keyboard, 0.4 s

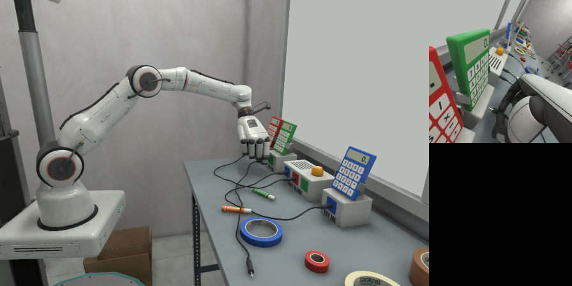R 184 366 983, 11 99 2, 18 0 -98, 0, tips 25 54 153, 26 78 156, 10 64 89, -15 61 79, -31 59 72. Base. Camera 401, 0 27 96, 100 0 0

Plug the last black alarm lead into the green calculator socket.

> d9 w3
